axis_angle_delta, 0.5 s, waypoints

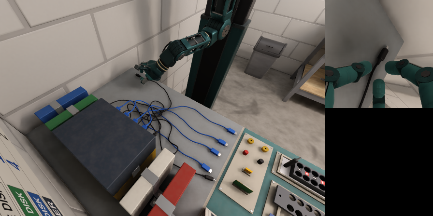R 307 -208 44, -13 -74 -66, -91 -17 37, 22, tips 0 -20 152, 16 9 152, -16 9 152. Base. Camera 779 236 542, -53 -36 -77, -59 81 3

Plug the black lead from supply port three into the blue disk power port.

position: -1.2 -5.2 -2.7; rotation: 0.05 0.20 -0.98 2.5; gripper: 2.3; thumb: 0.0 0.0 0.0; index: 0.0 0.0 0.0; middle: 0.0 0.0 0.0
